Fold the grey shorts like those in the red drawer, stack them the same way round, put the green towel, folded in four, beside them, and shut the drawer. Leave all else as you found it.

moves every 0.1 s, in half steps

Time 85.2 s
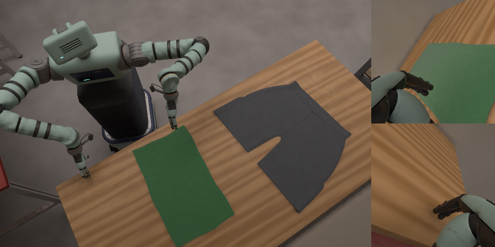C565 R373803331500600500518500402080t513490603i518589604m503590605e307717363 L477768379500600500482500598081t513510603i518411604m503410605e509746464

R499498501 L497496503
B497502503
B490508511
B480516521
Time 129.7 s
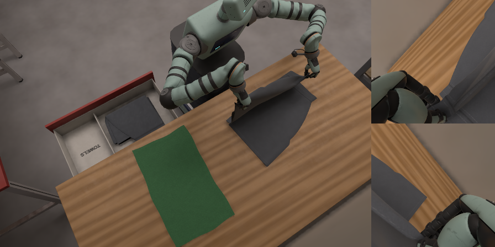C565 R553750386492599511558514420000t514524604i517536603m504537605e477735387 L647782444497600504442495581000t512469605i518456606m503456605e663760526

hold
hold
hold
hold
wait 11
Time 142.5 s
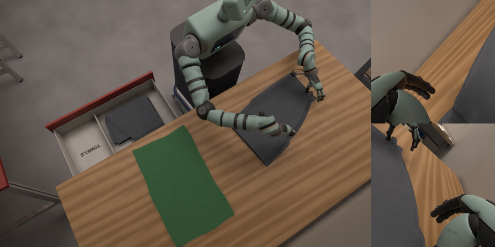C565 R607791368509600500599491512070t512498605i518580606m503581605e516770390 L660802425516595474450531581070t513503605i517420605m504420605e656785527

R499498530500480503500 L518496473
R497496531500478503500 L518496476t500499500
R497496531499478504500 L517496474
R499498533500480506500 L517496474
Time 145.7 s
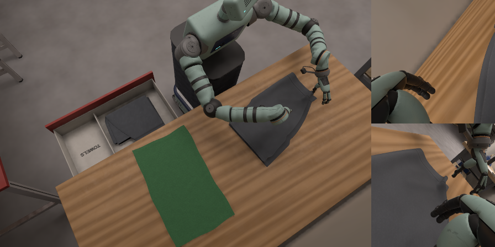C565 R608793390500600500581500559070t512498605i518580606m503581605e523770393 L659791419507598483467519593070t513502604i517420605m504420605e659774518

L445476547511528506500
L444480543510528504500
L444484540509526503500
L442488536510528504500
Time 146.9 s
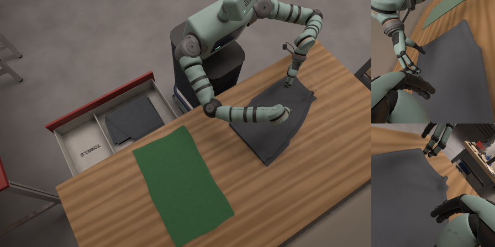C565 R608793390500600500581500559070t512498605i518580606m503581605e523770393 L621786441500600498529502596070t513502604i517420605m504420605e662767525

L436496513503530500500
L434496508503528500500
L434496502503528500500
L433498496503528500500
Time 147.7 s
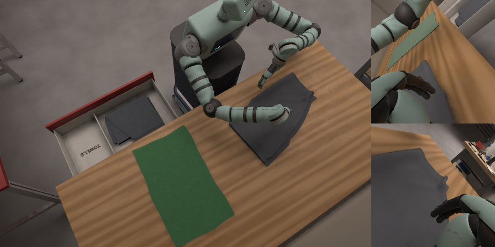C565 R608793390500600500581500559070t512498605i518580606m503581605e523770393 L591788440500600500567499574070t513502604i517420605m504420605e657769505

L426512486499526501500e464532439
L433512488500524500500
L443510489500520500500
L455508492499516501500
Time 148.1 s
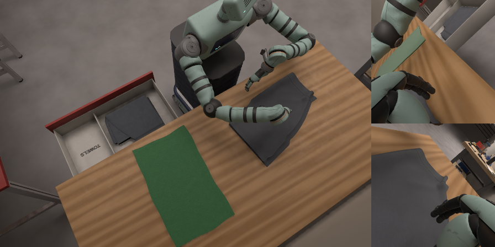C565 R608793390500600500581500559070t512498605i518580606m503581605e523770393 L578791437500600501579499562070t513502604i517420605m504420605e650774492

L467506496499510501500
L484500499
L494498500500502500500
hold
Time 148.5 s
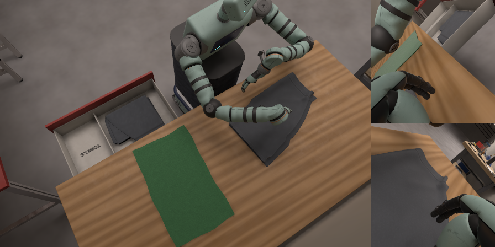C565 R608793390500600500581500559070t512498605i518580606m503581605e523770393 L575792436500600500581500559070t513502604i517420605m504420605e647775489

hold
L500496503 B501500500
B509500500
B522500501
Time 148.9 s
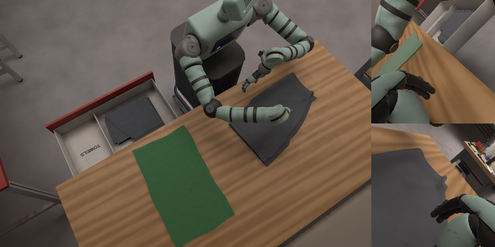C565 R609792389501600499581500559070t512498605i518580606m503581605e524770392 L576791435501600500581500559070t513502604i517420605m504420605e648775488

B533500501
B537500501
B533500501
B522500501
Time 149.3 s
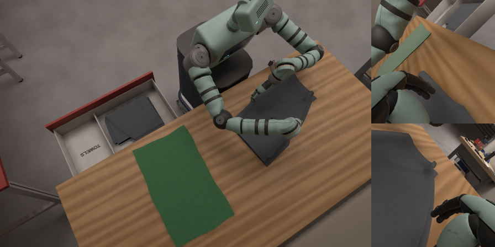C565 R620794375500600501581500559070t512498605i518580606m503581605e534770380 L586792421500600501581500559070t513502604i517420605m504420605e657775476

hold
hold
hold
hold
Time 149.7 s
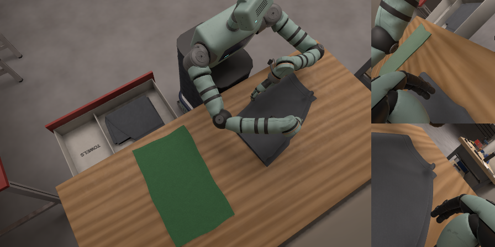C565 R618792376501600500581500559070t512498605i518580606m503581605e534770378 L585791422500600500581500559070t513502604i517420605m504420605e658775475

hold
hold
hold
R496494504
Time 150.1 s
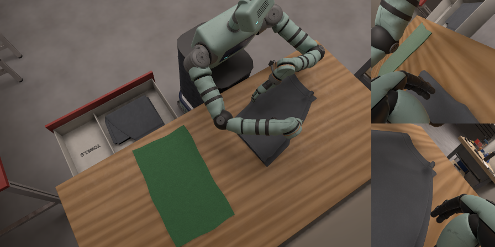C565 R619793375500600500581500559070t512498605i518580606m503581605e535770378 L586792421500600500581500559070t513502604i517420605m504420605e658775475

hold
hold
R499506501 L500508500
R496516504 L501518499
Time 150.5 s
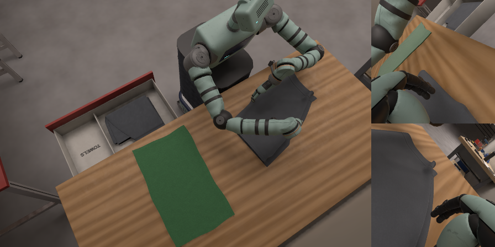C565 R619794376500600500581500559070t512498605i518580606m503581605e535770379 L586793421500600500581500559070t513502604i517420605m504420605e658776475

R496524507 L500528497
R496528507 L500534497
R496532507 L503536497
R496532507 L503536497
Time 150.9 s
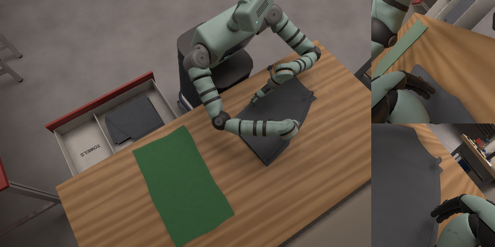C565 R618802377500600500581500559070t512498605i518580606m503581605e533775379 L587801420500600501581500559070t513502604i517420605m504420605e657781477

R496528504 L500530500
R499520501 L499520501
R499512501 L499512501
R497506503 L499508501
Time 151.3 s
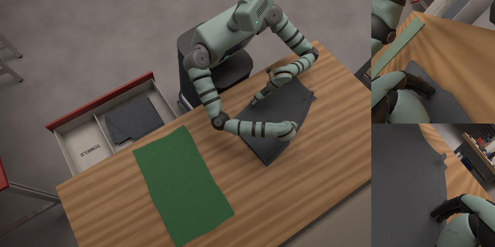C565 R618806377500600500581500559070t512498605i518580606m503581605e533778380 L587806420500600500581500559070t513502604i517420605m504420605e656785479

R499502501 L499504501
R499502501
Rt501500500
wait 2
Rt501505500i500496500m500495500 L499500501500500500500t500495500i500505500m500505500
L499502501
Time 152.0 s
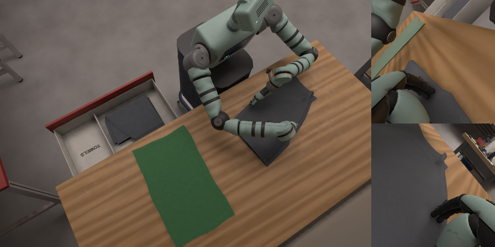C565 R618806377501600500581499559069t512498604i518580605m503580605e533778380 L587806420500600500581500559069t513502604i517421605m504420605e656786480

Ri500496500m500495500 Lt500495500i500505500m500505500
Rt500506500i500495500m500495500 Lt500494500i500505500m500506500
Ri500495500m500495500 Lt500494500i500505500
Rt500506500i500495500m500495500 Lt500493500i500505500m500505500
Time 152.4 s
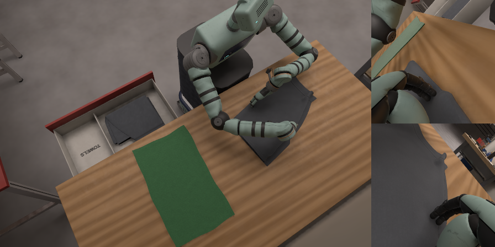C565 R618806377501600500581499559061t512502604i518576605m503575605e533778381 L586806420500600500581500559061t512499604i517426605m503425605e656786480

Rt501506500i500495500m500495500 Lt501493500i500505500m500505500
Ri500495500m500495500 Lt501493500i500505500m500505500
Rt500506500i500495500m500495500 Li500505500m500505501
Rt500506500i500494500m500495500 Lt501493501i501505500m500505501
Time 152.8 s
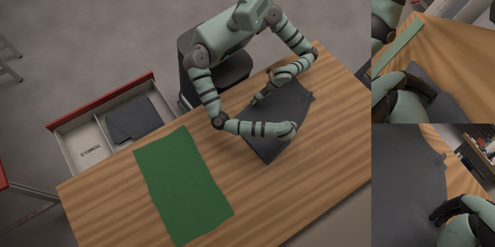C565 R618806377501600500581499559053t512505604i518572605m503571605e533778381 L586806420500600500581500559052t512495604i517431605m503429605e656786480

Rt500506500m500495500 Li501505500
Rt500506500i500495500m500495500 Lt500494500i500505500m500505500
Rt500506500i500495500m500495500 Li500505500m500505500
Rt500506500i500495500m500495500 Li500505500m500505500
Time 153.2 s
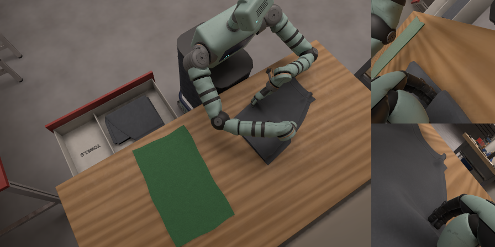C565 R618806377501600500581499559045t512509604i518568605m503566605e533778381 L586806420500600500581500559045t512492604i518436605m503433605e656786480

Rt500506500i500495500m500495500 Lt501495500i500505500m500505500
Ri500495500m500495500 Lt501494500i500505500m500505500
Rt500505500i500495500m500495500 Li500505500m500505500
Rt500505500i500495500m500495500 Li500505500m500505500
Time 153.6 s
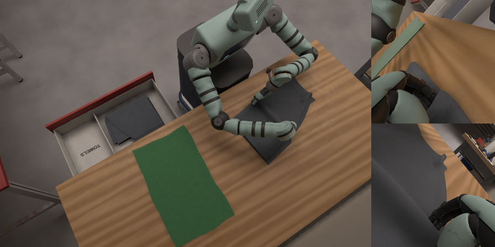C565 R618806377501600500581499559039t512511604i518564605m503561605e533778381 L586806420500600500581500559038t512490604i518441605m503437605e656786480

Ri500495500m500495500 Lt500494500i500506500m500505500
Rt500505500i500495500m500495500 Li500506500m500505500
Rt500505500i500495500m500495500 Li500506500m500505500
Rt500505500i500494500m500494500 Lt501494500i500506499m500505500
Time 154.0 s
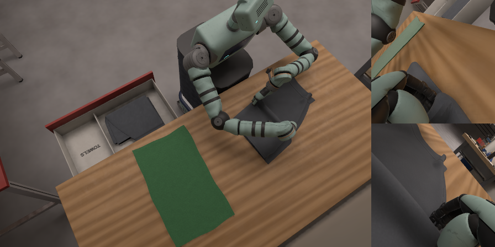C565 R618806377501600500581499559032t512514605i518560606m503557606e533778381 L586806420500600500581500559031t512488604i518446606m503442605e656786480

Rt500505500i500494500m500494500 Li500507499m500504500
Rt500506500i500494500m500494500 Lt501494500i500506500m500504500
Ri500493500m500494500 Lt501494500i500505500m500504500
Rt500506500i500493500m500494500 Lt500493500i500506500m500504501
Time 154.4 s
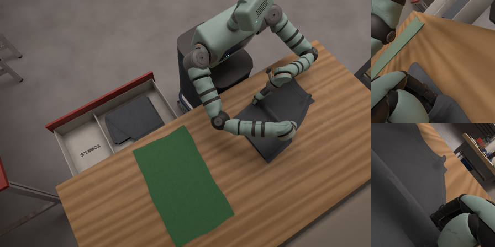C565 R618806377501600500581499559023t513517605i518554606m503551606e533778381 L586806420500600500581500559024t512485605i518451606m503447605e656786479

Rt500507499i500493499m500493499 Lt500493500i500507500m500504501
Ri500492499m500493499 Lt500492500i500507499m500505500
Rt500507499i500493499m500493499 Lt501491499i500508498m500506499
Rt500506500i500494500m501494500 Lt501496500i500507498m500506500
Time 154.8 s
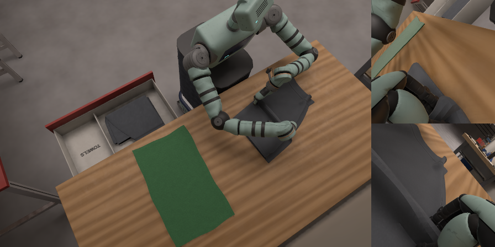C565 R618806377501600500581499559014t513520605i518548606m503545606e533778381 L586806420500600500581500559015t512482605i518457606m503453605e656786479

Rt500501500i500494500m501494500 Lt501497499m500505500
Ri500493499m500499499 Li499501499m500505500
Ri500492498 Lm500506500
Rt500512498i499493498m500495498 Lm500506500
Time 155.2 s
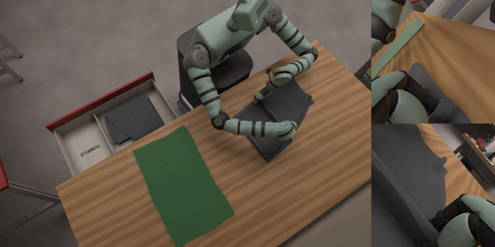C565 R618806377501600500581499559013t513518605i519544606m503544606e533778381 L586806420500600500581500559012t512484605i518460605m503457606e656786479

Rt502526492i498485493m501490496 Lt501493499i500502499m500501499
Rt504538484i497478487m501486493 Lt502479496i499510496m501505497
Rt505540481i498475485m501486491 Lt504466489i498518490m501509494
Rm501487492 Lt505458482i496522486m501512493
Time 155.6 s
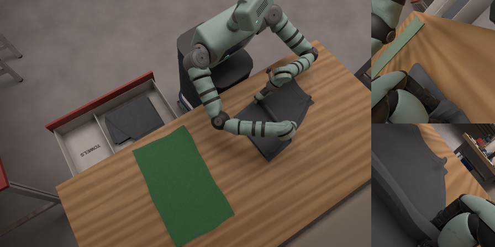C565 R618806377501600500581500559004t513524604i517540605m504541605e533778380 L587806420500600500581500559005t512479605i518463604m504460604e656786479

Ri498477487 Li496522486m501511493
Rm501486492 Lt505461481
R497506500t505537481i497476486 Lm501512493
Rt505538481m502485492 L500504500t506460481m502513493
Rt505539481
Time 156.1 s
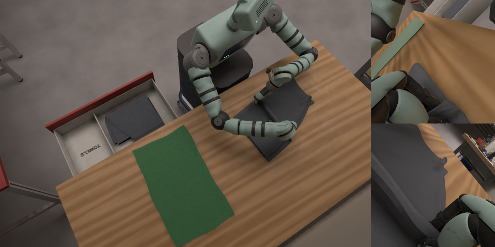C565 R618806377501600500581499559004t513523604i518540605m503540605e533778380 L587806420500600500581500559004t512478604i518462604m503460605e656786479

Ri496476485
Rt505540480 Lm502514492
hold
hold
Lt506460480
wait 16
R499500499 L500498500
R499494499 L500490500e497504500
R499484499 L500482500
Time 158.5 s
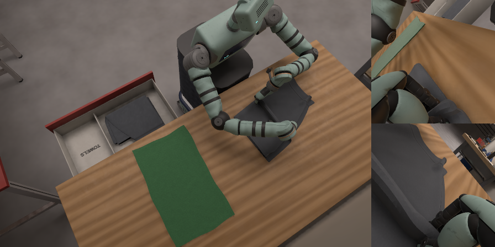C565 R618805377500600500581500559003t513524605i518540605m503540606e533778380 L587805420500600500581500559003t512478604i518463604m503461605e656786479

R497472500 L499472501
R497464503 L497464503
R499458504 L496458501t506460480
R499456501 L497456500
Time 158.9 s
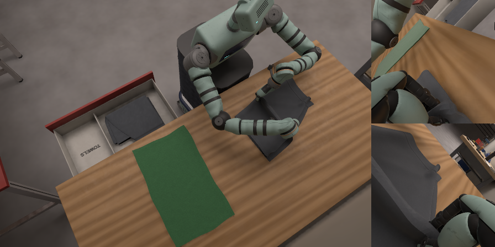C565 R618797377500600500581500559003t513524605i518540605m503539606e533774379 L586797420500600500581500559003t512477604i518463604m503461606e657780477

R499456501 L499458501
R499456501 L497458503
R499458501 L497458503
R500456503 L499458501
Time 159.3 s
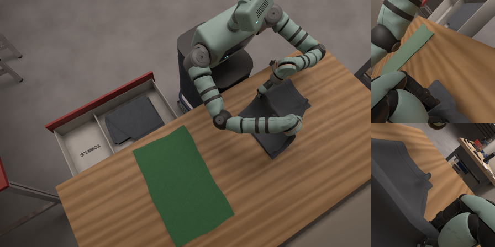C565 R618788377500600500581500559003t513524605i518540605m503539606e534768378 L586788420500600500581500559003t512477604i518463604m503461606e659773474

R499456504 L497456500
R497458503 L496456501e500478489
R499458501 L497458503
R499458501 L499458501
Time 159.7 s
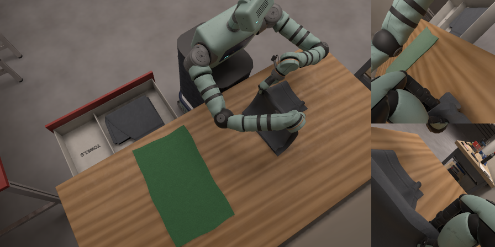C565 R618779377500600500581500559003t513524605i518540605m503539606e535762377 L586779420500600500581500559003t512477604i518463604m503461606e659766471

R499456501 L499458501
R497456503 L497458503
R497456503 L497456503
R499456504 L497456503
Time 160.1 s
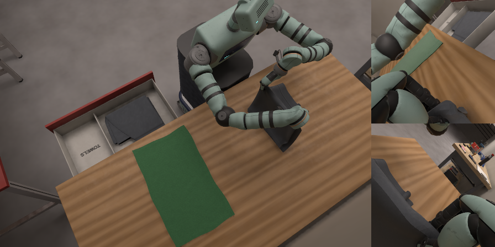C565 R618770377500600500581500559003t513524605i518540605m503539606e536756376 L586770420500600500581500559003t512477604i518463604m503461606e659758469

R499458504 L497458503
R497458503 L497458503
R497456503 L497456503
R497456503 L497456503
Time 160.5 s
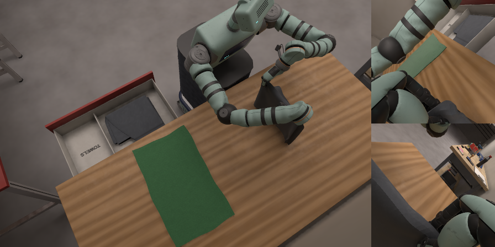C565 R618761378500600500581500559003t513524605i518540605m503539606e537750377 L586761420500600500581500559003t512477604i518463604m503461606e659750468

R497456503 L497458503e496480493
R497456503 L496458504
R499456504 L496458504
R499456504 L496456504
